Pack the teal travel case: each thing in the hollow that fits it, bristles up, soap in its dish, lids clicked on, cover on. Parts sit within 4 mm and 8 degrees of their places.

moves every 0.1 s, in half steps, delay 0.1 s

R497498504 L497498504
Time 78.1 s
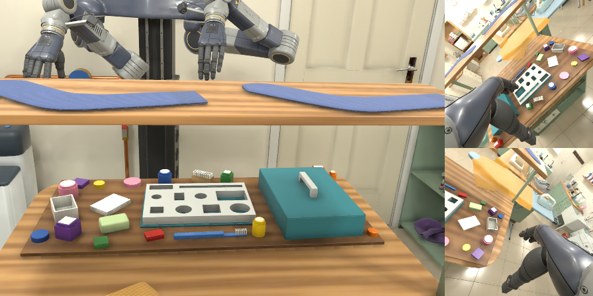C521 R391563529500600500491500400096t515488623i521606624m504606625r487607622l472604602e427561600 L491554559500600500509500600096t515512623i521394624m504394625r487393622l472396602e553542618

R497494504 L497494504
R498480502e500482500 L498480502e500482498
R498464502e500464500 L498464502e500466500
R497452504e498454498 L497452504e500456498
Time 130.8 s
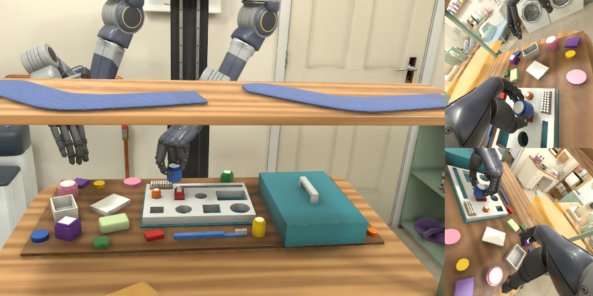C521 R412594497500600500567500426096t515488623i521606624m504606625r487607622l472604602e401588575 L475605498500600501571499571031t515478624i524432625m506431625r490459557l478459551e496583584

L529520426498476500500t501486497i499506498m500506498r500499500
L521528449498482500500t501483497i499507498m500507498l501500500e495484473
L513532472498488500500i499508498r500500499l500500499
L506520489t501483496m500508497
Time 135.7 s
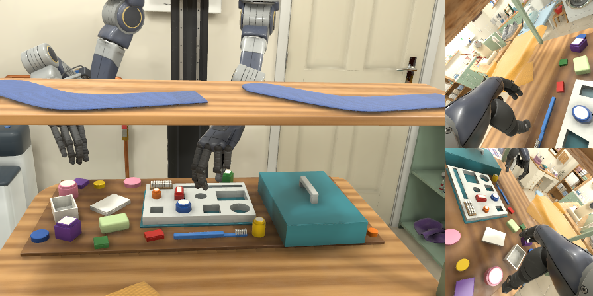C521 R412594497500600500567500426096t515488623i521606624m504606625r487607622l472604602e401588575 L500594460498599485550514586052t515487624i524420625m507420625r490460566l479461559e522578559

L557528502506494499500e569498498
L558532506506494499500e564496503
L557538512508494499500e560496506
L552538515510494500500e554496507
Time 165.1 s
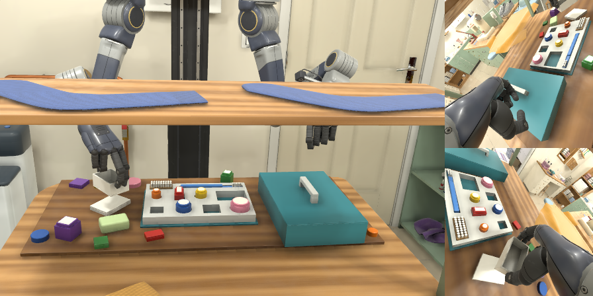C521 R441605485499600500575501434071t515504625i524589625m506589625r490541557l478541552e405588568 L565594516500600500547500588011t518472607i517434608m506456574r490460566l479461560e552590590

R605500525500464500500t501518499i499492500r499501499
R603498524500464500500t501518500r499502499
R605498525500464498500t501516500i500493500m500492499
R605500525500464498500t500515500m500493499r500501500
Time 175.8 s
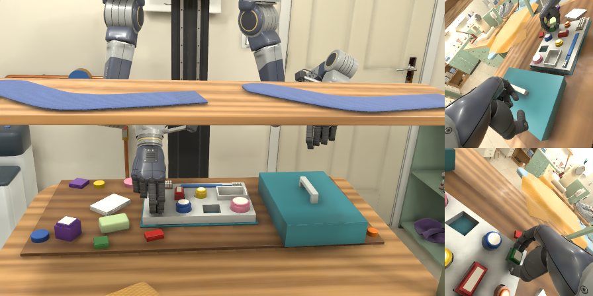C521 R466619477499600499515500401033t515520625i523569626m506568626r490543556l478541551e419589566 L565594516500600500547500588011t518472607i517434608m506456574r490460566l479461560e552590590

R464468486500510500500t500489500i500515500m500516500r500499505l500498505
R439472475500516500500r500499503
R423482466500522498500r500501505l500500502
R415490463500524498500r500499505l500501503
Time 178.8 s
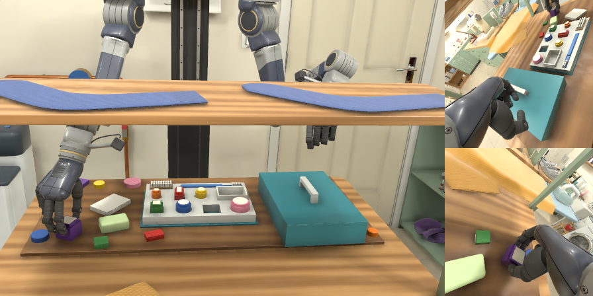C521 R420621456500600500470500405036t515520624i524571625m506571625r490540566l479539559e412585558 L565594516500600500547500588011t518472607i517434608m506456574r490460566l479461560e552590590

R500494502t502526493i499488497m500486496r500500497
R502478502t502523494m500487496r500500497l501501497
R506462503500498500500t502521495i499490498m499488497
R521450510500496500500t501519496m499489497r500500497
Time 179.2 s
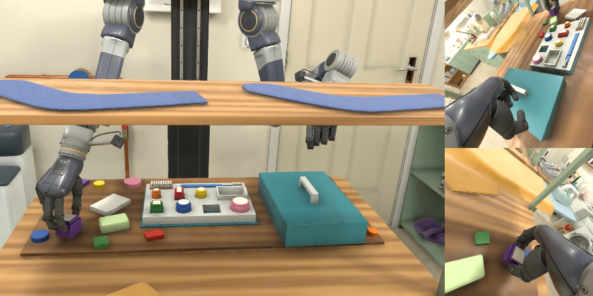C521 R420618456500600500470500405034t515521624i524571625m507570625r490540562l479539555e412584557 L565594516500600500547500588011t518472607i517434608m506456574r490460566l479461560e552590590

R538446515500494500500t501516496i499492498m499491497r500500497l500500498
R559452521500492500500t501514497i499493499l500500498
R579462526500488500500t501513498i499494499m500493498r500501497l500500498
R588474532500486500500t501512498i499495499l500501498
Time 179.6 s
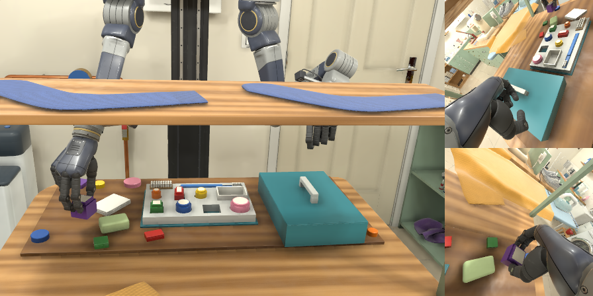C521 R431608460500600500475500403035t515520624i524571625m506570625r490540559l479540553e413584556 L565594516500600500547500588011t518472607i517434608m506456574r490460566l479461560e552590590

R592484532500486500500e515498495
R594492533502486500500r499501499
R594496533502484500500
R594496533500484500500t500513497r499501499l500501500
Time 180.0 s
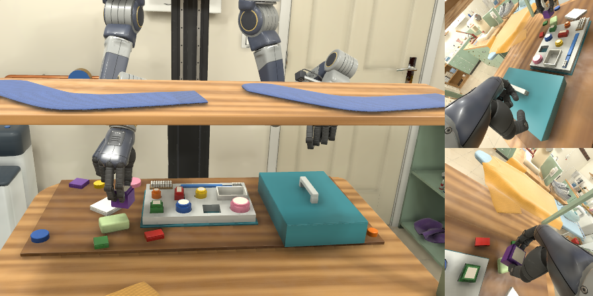C521 R452605466500600500486500401035t515520624i523571625m506570626r490541557l479541551e417584555 L565594516500600500547500588011t518472607i517434608m506456574r490460566l479461560e552590590

R594498533500486500500
R594500533500486498500
R594502533500484498500t500514498i500494499r500502499
R594504533500484500500t501516497i500493499m500492497
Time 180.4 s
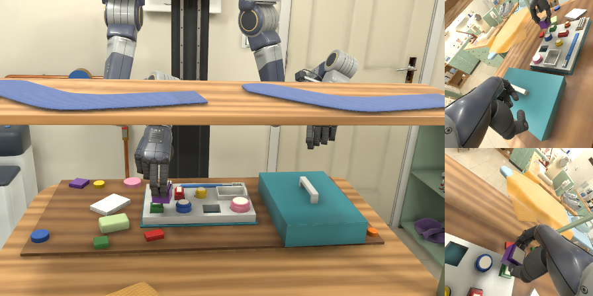C521 R473605473500600500498500400035t515520624i523571625m506570626r490542556l478542551e423584554 L565594516500600500547500588011t518472607i517434608m506456574r490460566l479461560e552590590

R592506532500486500500
R584512531500488498500t501515497e527490486
R572518527500488498500i499494499
R551524519498490500500t501513498m500493498
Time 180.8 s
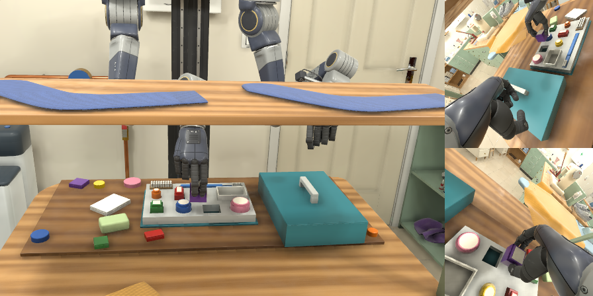C521 R493608480500600501508501400035t515520624i524570626m507570625r490543556l478542551e430582552 L566594516500600500547500588011t518472607i517434608m506456574r490460566l479461560e552590590

R530528513i499495499
R511520508500498498500t501512498
hold
Rt500512498m499494498
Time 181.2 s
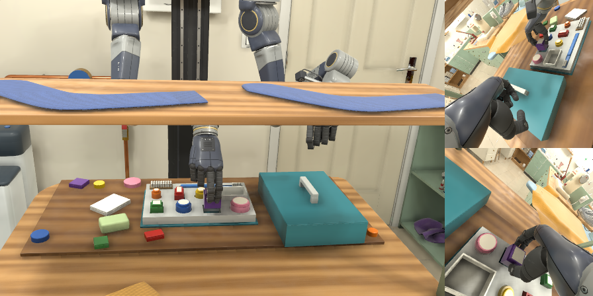C521 R499613482500600500512500401035t515520624i524571626m507570625r490543556l478542551e433582552 L566594516500600500547500588011t518472607i517434608m506456574r490460566l479461560e552590590

Rt500511498i499496499
hold
hold
Rt501513498i500495499
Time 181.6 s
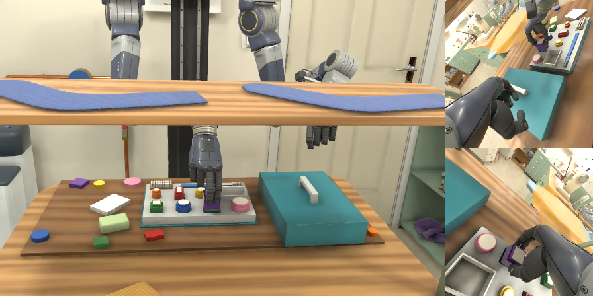C521 R499613482500600500512500401036t515520624i523571625m506570625r490543556l478542551e433582552 L566594516500600500547500588011t518472607i517434608m506456574r490460566l479461560e552590590

R496496499
hold
R498498502
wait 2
R498504502
R498512500500498500500
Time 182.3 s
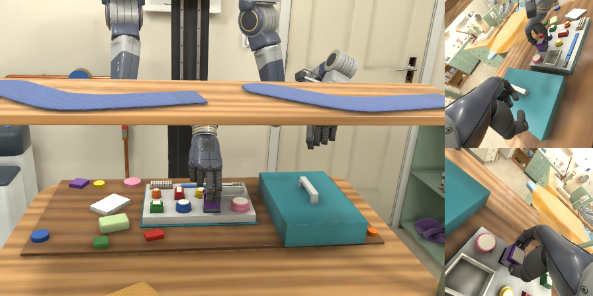C521 R499613481500600500512500401035t515520624i524571625m506571625r490543556l478542551e433582552 L566594516500600500547500588011t518472607i517434608m506456574r490460566l479461560e552590590

R498520500t500512498
R498524502
R497516504
R497504504500500500500
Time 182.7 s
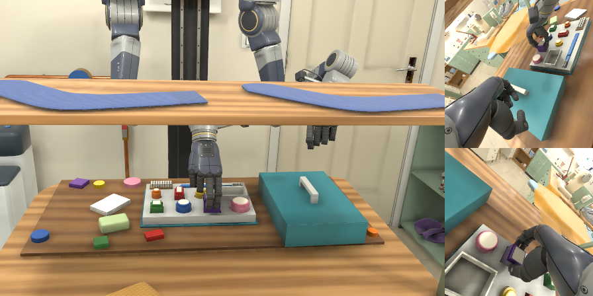C521 R499617481500600500513500401035t515520624i524571625m506571625r490543556l478542551e432583553 L566594516500600500547500588011t518472607i517434608m506456574r490460566l479461560e552590590

R498498502
hold
R498500502t500509498i499496499m500495499
R498506502t500503500i500499500m500498500
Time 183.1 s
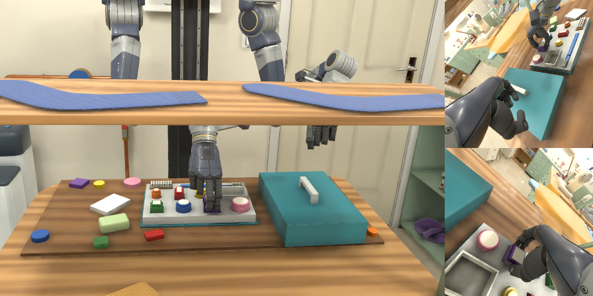C521 R499617481500600501513501401035t515520624i524571625m506571625r490543556l478542551e432583553 L566594516500600500547500588011t518472607i517434608m506456574r490460566l479461560e552590590

R498514502t500499500i500501500m500501500
Rt500498500i500502500m500502500
Rt500497500i500504500m500504500
R498494502t500496500i500505500m500505500
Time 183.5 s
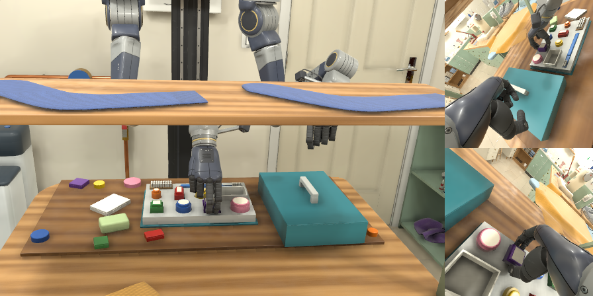C521 R499619481500600500513500401039t515518625i524572626m506571626r490543556l478542551e432583554 L566594516500600500547500588011t518472607i517434608m506456574r490460566l479461560e552590590

R494486501t500489500i500512500m500515500r500498504l501498502
R476472496500496500500t500492500m500512500l501497503
R453466490500492500500r500498507l500499504
R426472481500488500500m500502500r500500504l500499503
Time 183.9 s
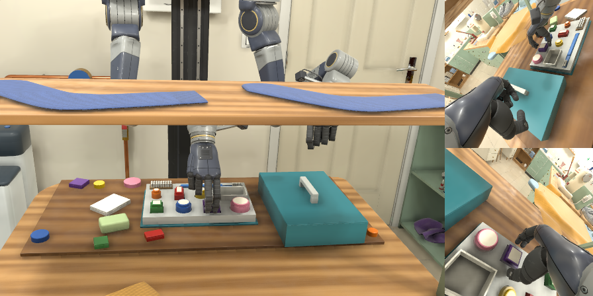C521 R497616481500600500514500401058t515510625i524583626m506584626r490542558l479540553e431583553 L566594516500600500547500588011t518472607i517434608m506456574r490460566l479461560e552590590

R405480475500486500500r500500503
R397490474500484500500r500500502l500500502
R397496474500484500500r500500502l500500502e453506516
R397498474500484500500r500500502
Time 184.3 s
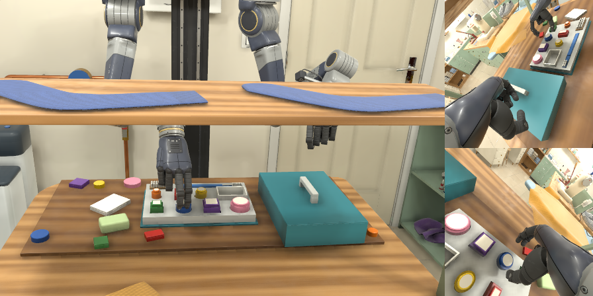C521 R478612476500600500524500403062t515508625i524585625m506586626r490541563l478539556e422586557 L565594516500600500547500588011t518472607i517434608m506456574r490460566l479461560e552590590

R397500472500484500500r500500502l501500502
R399504472500484500500
R405508475500484500500r500499501l501500502
R422516480498488500500r500499501l500500501
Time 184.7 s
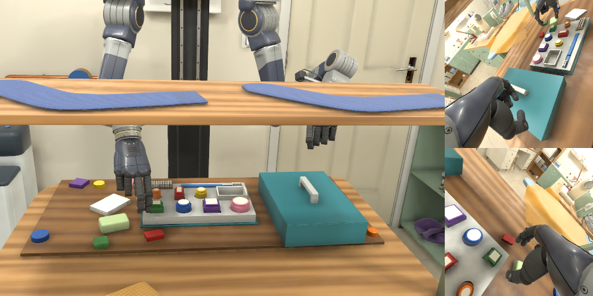C521 R456613469500600500536500407062t515508625i524585625m506586626r490541565l479539558e414586560 L565594516500600500547500588011t518472607i517434608m506456574r490460566l479461560e552590590

R446520486498492500500
R470514495
hold
hold
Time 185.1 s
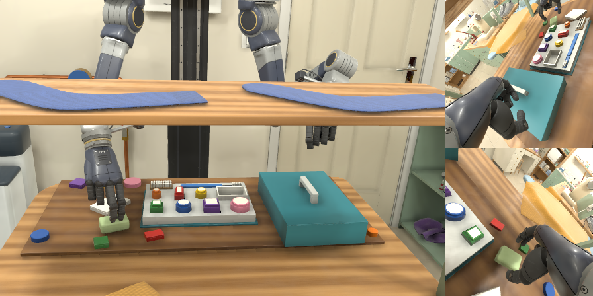C521 R443616466500600500542500409062t515508625i524585625m506586626r490540566l479539559e410586561 L565594516500600500547500588011t518472607i517434608m506456574r490460566l479461560e552590590

hold
hold
hold
R501500504
hold
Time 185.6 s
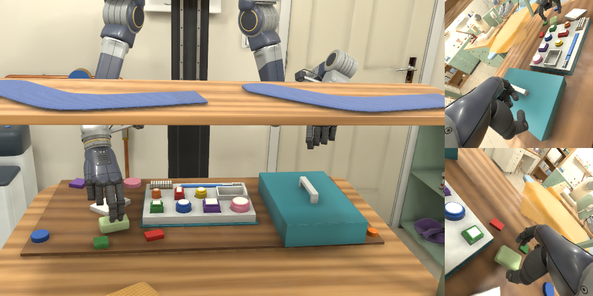C521 R443616466500600500542500409062t515508625i524585625m506586626r490540566l479539559e410586561 L565594516500600500547500588011t518472607i517434608m506456574r490460566l479461560e552590590

R502498502
hold
hold
R498522502500498500500t500504500i500496500m500496500
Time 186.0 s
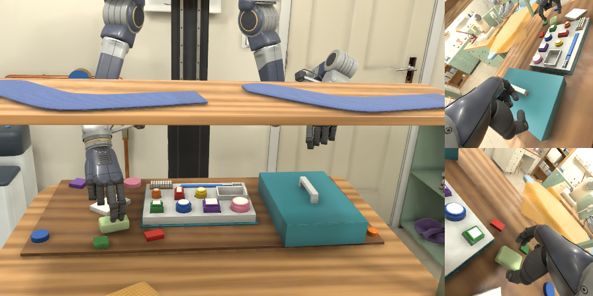C521 R443616466500600500542500409062t515508625i524585625m506586626r490540566l479539559e410586561 L565594516500600500547500588011t518472607i517434608m506456574r490460566l479461560e552590590

R498542502t500511500i500488500m500488500
R498534502t500511500m500488500
R500512502t500511500i500489500m500488500
R500502502t500503500
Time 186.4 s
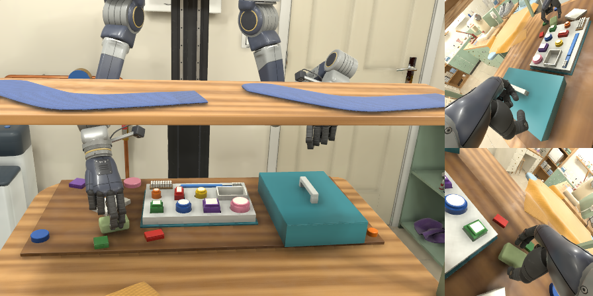C521 R443622466500600500543500410044t515516625i524575626m506576626r490540566l479539559e411586562 L565594516500600500547500588011t518472607i517434608m506456574r490460566l479461560e552590590

Rt500503500
Rt500502499m500498499
Rt501508498i499497499m500497498r500500498l500500498
R500498502t501512498i499495499m500495498r500500497l501500497
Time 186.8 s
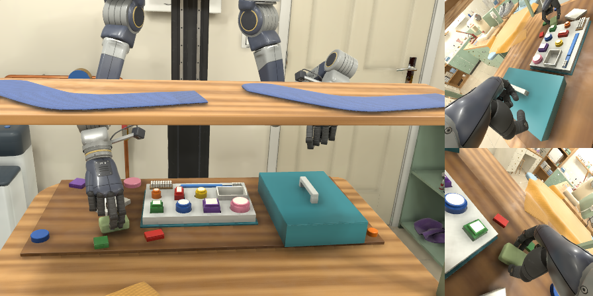C521 R443623466500600500543500410037t515519625i524571626m506571626r490540566l479539559e411586562 L565594516500600500547500588011t518472607i517434608m506456574r490460566l479461560e552590590

R500494502
R501476504t500512498i500493499m500494499r500500497l501501497
R505460505r500500497
R518450511500504500500l500500498
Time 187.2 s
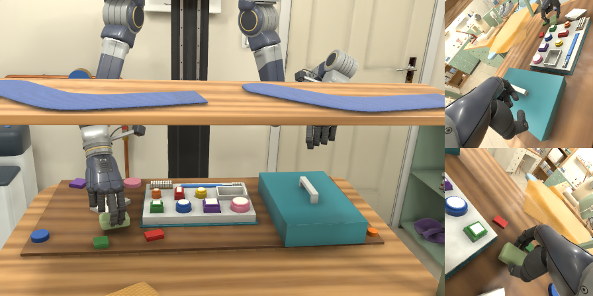C521 R444620466500600500543500409036t515520624i524571626m506571626r490540562l479540556e411586562 L565594516500600500547500588011t518472607i517434608m506456574r490460566l479461560e552590590

R537444521500506500500t501511498r500500497l500500498
R561450533500508500500e510498492
R580462541500510500500m500494498r500501497l500501498
R587474546500512500500
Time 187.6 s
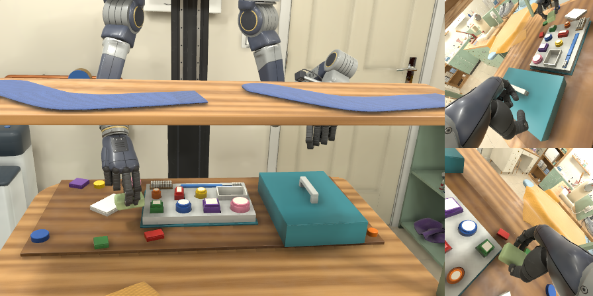C521 R454609471500600500538500407035t515520624i524571626m506571626r490540559l479540554e412586561 L565594516500600500547500588011t518472607i517434608m506456574r490460566l479461560e552590590

R591484549500512500500
R591492549500512500500r500501498l500501498
R591496549500512500500
R591500549500512500500
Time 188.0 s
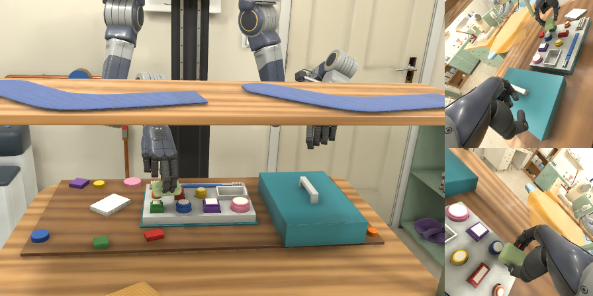C521 R474606481500600500529500404035t515520624i524570626m507571626r490541557l478541552e419587561 L565594516500600500547500588011t518472607i517434608m506456574r490460566l479461560e552590590

R591500549500514500500r499501499
R591500549502514500500
R591502549500512500500
R583506545500512500500e545484477
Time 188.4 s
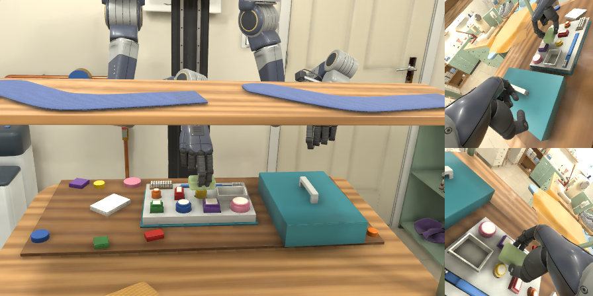C521 R495607492500600500519500402035t515520624i524570626m507571626r490542556l478542551e427586558 L565594516500600500547500588011t518472607i517434608m506456574r490460566l479461560e552590590

R574510539500510500500e542484479
R556514530500508498500e534488490
R537518523500506498500
R518512513
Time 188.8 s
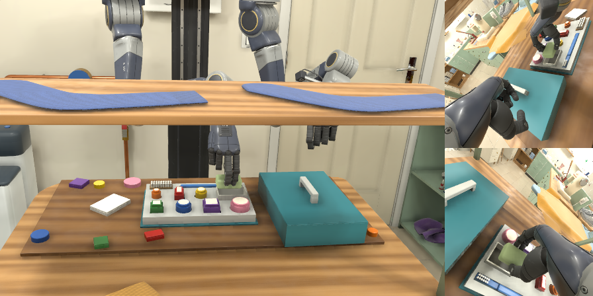C521 R510609499500600500512500401035t515520624i524570626m507571626r490542556l478542551e436583554 L566594516500600500547500588011t518472607i517434608m506456574r490460566l479461560e552590590

hold
hold
hold
hold
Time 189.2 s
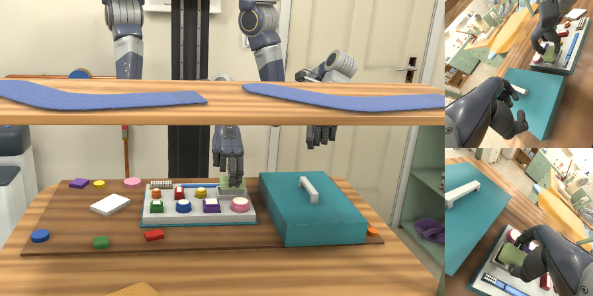C521 R512611500500600500511500401035t515520624i524570626m507571626r490542556l478542551e438583555 L565594516500600500547500588011t518472607i517434608m506456574r490460566l479461560e552590590

hold
R496498501t502512498r500501500
hold
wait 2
R498504502
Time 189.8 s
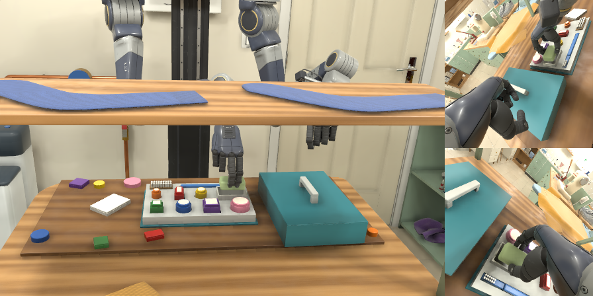C521 R511611500500600500511500401035t516520624i524570626m507571625r490543556l478542551e438583555 L566594516500600500547500588011t518472607i517434608m506456574r490460566l479461560e552590590

R498510500500502500500
R498516500
R498518502
hold
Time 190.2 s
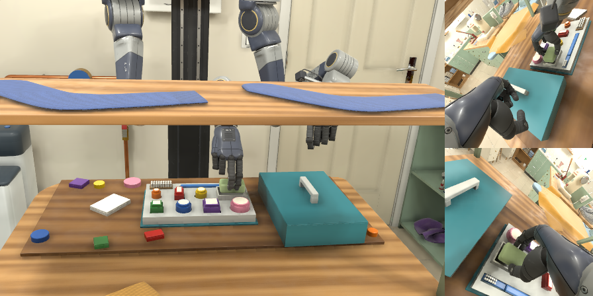C521 R511614500500600500510500401035t516520624i524570626m507571625r490543556l478542551e438583556 L566594516500600500547500588011t518472607i517434608m506456574r490460566l479461560e552590590

R498502502
hold
R498498502
R498498502t501509499i499495499m499496499
R498504502t500503500i500498500m500499500
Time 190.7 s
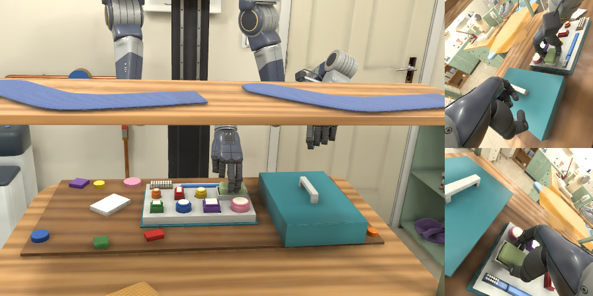C521 R511615500500600500510500401035t516520624i524570626m507571625r490543556l478542551e437583556 L566594516500600500547500588011t518472607i517434608m506456574r490460566l479461560e552590590

R498510502t500499500i500501500m500501500
Rt500498500i500502500m500502500
Rt500497500i500504500m500504500
R498494502t500496500i500505500m500505500
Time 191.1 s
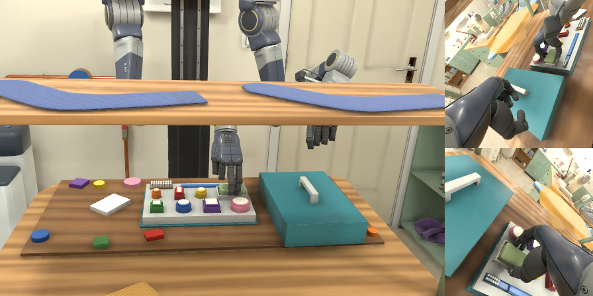C521 R511616500500600500510500401039t516518625i524572626m506572625r490543556l478542551e437584556 L566594516500600500547500588011t518472607i517434608m506456574r490460566l479461560e552590590

R494486501t500489500i500513500m500515500r500499502l500499504
R472480499500506498500t500482500i500519500m500521500r500498506l500499503
R444480496500514500500t499477499i500524499m500525499r500499504l501498506
R418486492500520500500t499480498i499518499m500521499r500499503l500500503
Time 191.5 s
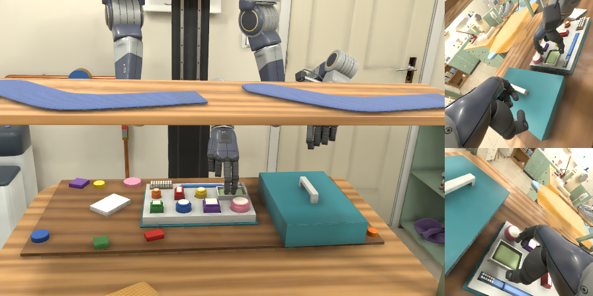C521 R507613499500600500507500400070t516504625i524589626m506589626r490541560l478540554e436584556 L566594516500600500547500588011t518472607i517434608m506456574r490460566l479461560e552590590

R404492489500522500500r500498504l500500503
R398496490500524500500i500505499m500505500l500500502
R396496490500524502500i500503499
R398498490500524502500r500500502l501500501e468514533
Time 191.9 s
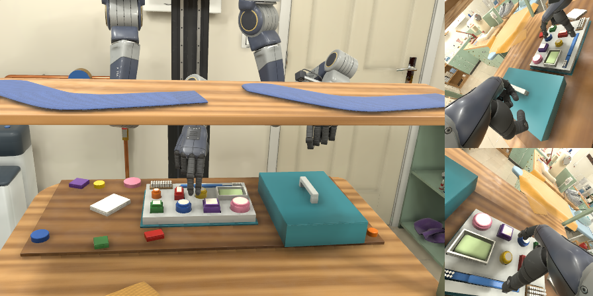C521 R487612497501600500490500401096t515488623i524603625m506606625r490539564l478540558e429589564 L565594516500600500547500588011t518472607i517434608m506456574r490460566l479461560e552590590

R398500490500526500500r500501501l501500501e472512532
R398500490500526500500r500501501
R398500490500524502500r500501501
R398502490500524502500l500499501
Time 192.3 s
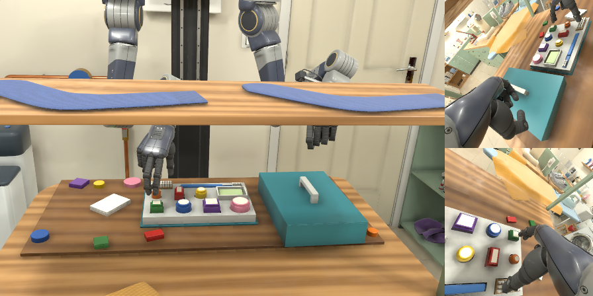C521 R464612494501600500471500404096t515488623i524605624m506606625r490540565l479540559e423592572 L565594516500600500547500588011t518472607i517434608m506456574r490460566l479461560e552590590

R398506490500524500500
R402514491500524500500
R410522492500522502500
R432532494500516502500
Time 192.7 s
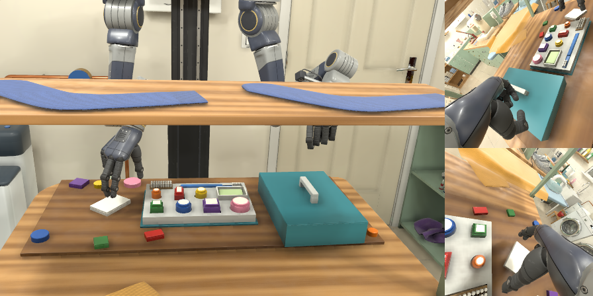C521 R442614492501600500454500411096t515488623i524605624m506606625r490540566l478539560e421594580 L565594516500600500547500588011t518472607i517434608m506456574r490460566l479461560e552590590

R458536497500510502500
R480524500
R494508501
hold
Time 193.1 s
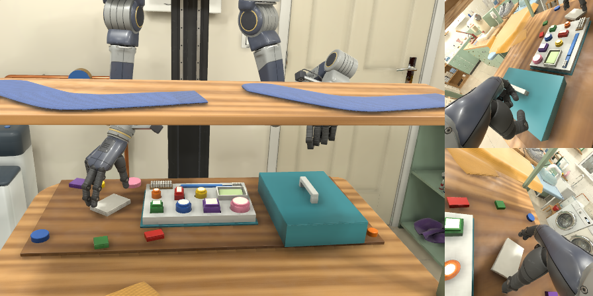C521 R434620491500600500449500414096t515488623i524605624m506606625r490540566l478539560e421594584 L565594516500600500547500588011t518472607i517434608m506456574r490460566l479461560e552590590

hold
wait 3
R502498502
hold
hold
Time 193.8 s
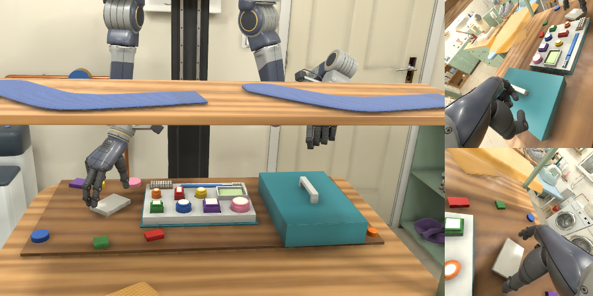C521 R435620491499600500449500414096t515488623i524605624m506606625r490540566l478539560e421594584 L565594516500600500547500588011t518472607i517434608m506456574r490460566l479461560e552590590

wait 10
R498524502t500510501i500491501m500491500
R498544500m500487500
R500534502i500492501m500488500
R500514502t500506500i500494500m500495500
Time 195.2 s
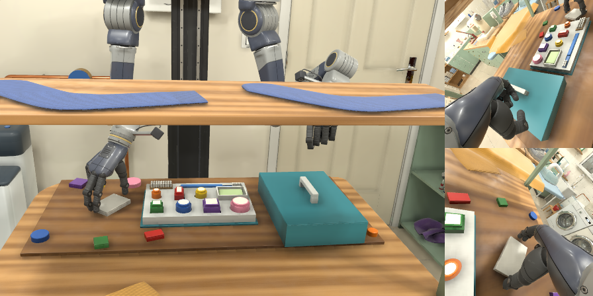C521 R435625491499600500449500414088t515495624i523598625m506598625r490540566l478539560e421594585 L565594516500600500547500588011t518472607i517434608m506456574r490460566l479461560e552590590

R500504502500500498500t500506501i500497501
Rt501515501i500493500m500494500r500500498l501501498
Rt501523501i500490501m500489500r500500497
Ri499489501m500488500l501500497
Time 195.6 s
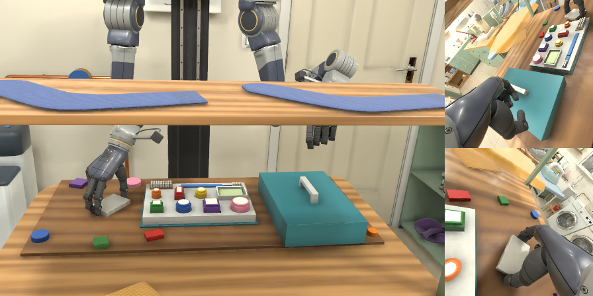C521 R435626491500600500449499414079t515500624i524594625m506595625r490540565l479539559e421594586 L565594516500600500547500588011t518472607i517434608m506456574r490460566l479461560e552590590

R499502504t501520500r500500497l501500497
R501498504t501518500m500489500r500500497
R503480505500498500500l500500498
R506460503500494500500t500519500m500489500r500500497l500500498
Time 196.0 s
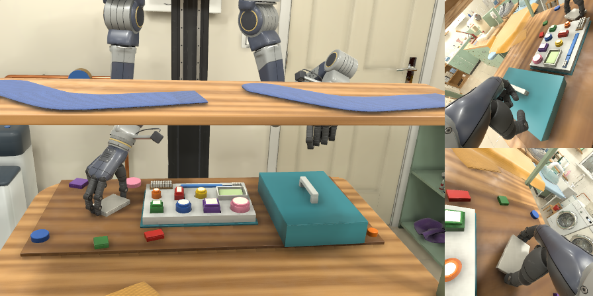C521 R435626491500600500449500414078t515501625i523594626m506594625r490540562l479540556e421594586 L565594516500600500547500588011t518472607i517434608m506456574r490460566l479461560e552590590

R516450503500486500500
R528450505500476500500i500490500r500501497l500501498
R537458507500468498500
R543470508500464498500
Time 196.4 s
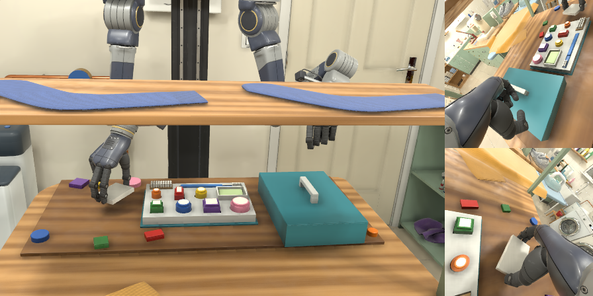C521 R438617492499600500458500409078t515500624i523593626m506593625r490540559l479540553e421594584 L565594516500600500547500588011t518472607i517434608m506456574r490460566l479461560e552590590

R544480506500462500500i499491501m500490500r500501498l500501498
R544484506500462500500t501518501m500491500
R543490508500462500500t501517501i499492501
R545494508500462500500t501517500r499501499
